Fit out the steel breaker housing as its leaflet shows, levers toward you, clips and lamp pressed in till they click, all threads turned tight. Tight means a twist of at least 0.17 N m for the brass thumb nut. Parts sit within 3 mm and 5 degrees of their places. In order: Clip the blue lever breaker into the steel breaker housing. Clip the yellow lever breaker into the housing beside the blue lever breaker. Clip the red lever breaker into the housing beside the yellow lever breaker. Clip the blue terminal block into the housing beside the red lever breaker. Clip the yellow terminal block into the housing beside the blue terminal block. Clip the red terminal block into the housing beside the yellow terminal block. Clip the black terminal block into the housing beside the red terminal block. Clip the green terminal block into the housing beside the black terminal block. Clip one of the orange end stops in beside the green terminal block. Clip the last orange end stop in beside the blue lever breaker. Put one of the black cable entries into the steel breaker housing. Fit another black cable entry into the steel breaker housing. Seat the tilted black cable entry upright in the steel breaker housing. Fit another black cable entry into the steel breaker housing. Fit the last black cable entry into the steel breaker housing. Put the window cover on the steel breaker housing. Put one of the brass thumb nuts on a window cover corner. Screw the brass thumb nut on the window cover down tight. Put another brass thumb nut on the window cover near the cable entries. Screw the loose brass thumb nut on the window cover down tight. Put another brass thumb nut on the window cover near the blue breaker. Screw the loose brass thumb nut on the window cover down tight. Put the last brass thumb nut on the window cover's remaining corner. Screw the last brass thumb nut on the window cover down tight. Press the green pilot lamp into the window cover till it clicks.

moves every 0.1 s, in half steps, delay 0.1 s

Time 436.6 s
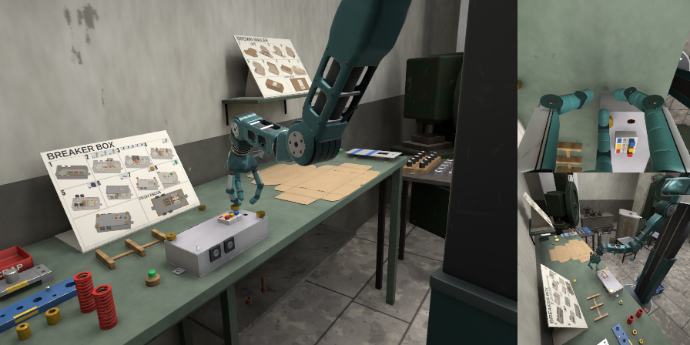C515 R486587491500600501536501407029t500474652i523513652m486508649e530533419

R492506446m490506504
R465506473m488507504
R462504500m496502501
R472504510m500500499
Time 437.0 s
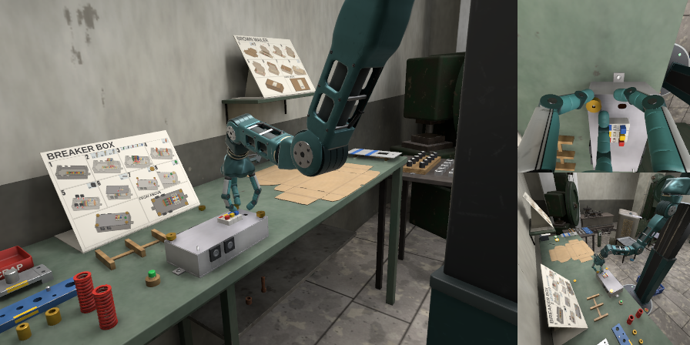C515 R482588484500600500536500407037t500474652i523513652m475514653e529535416

R487502509m502499500
hold
hold
Rt500502500i498499500m502499500
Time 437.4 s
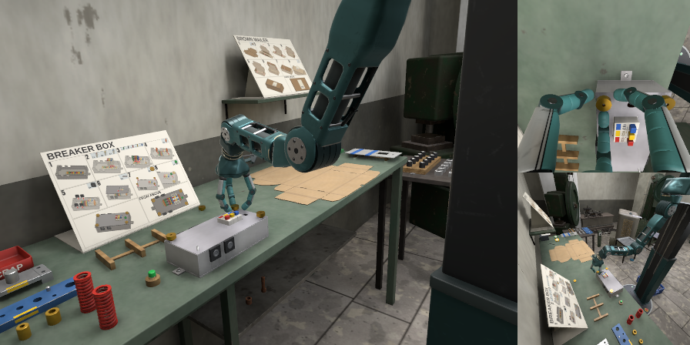C515 R480588485500600500536500407036t500474652i523513652m477513653e528534417

Rt500507500i493496500m507496499
R498500501t500511501i490494500m511494500
Rt500511500i490494500m511494500
Rt500503499i495497498m505497498
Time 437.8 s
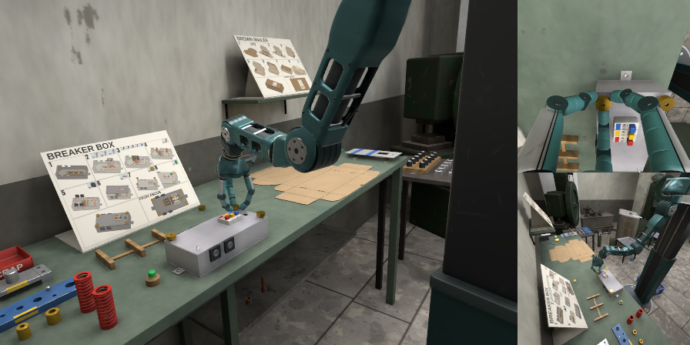C515 R480588485500600500536500407020t500482653i516509653m483510654e528534417

Rt500513491i483490488m519489487
Rt500523485i472484477m530483476
Rt500519488i477487483m525485481
Rt500518490
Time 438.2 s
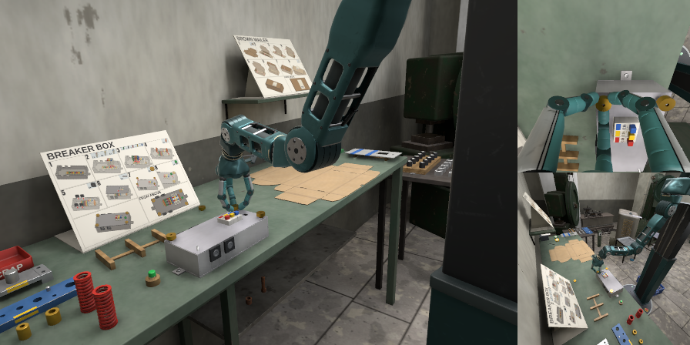C515 R480589485500600500536500407017t500483651i513508651m484509652e528534417

Rm526485482
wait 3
R500496500
R500494500
hold
Rt500519489i476487483m528483480
Rt500522487i473485479m531482476
Rt500524485i470483476m533480473
R500494500500508500500t500526484i469482474m535479471
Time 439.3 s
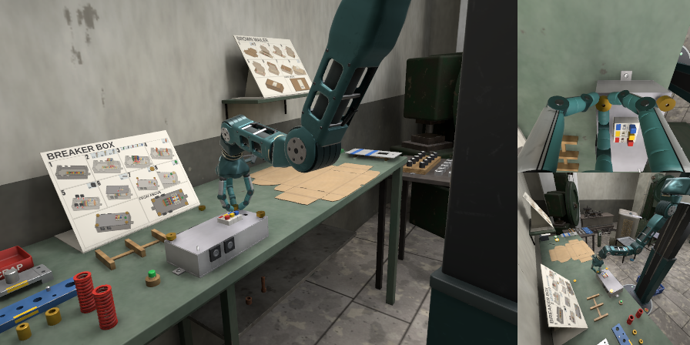C515 R480588485500600500536500407017t500484651i513508651m484509652e528534417

R500494500500520500500m535479471
R500494500502538499500t500525484m535479471
R500494500502556499500
R500494500501566502500
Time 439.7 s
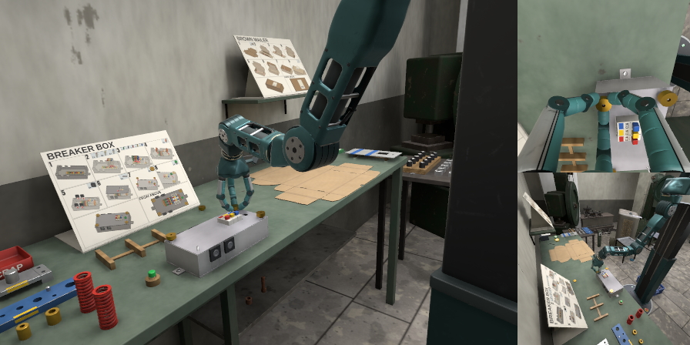C515 R480589485500600500517500402017t500484651i513508651m484509652e526533418

R498494501501568502500
R498494501502570499500
R498494501502570499500
R498494501500570500500
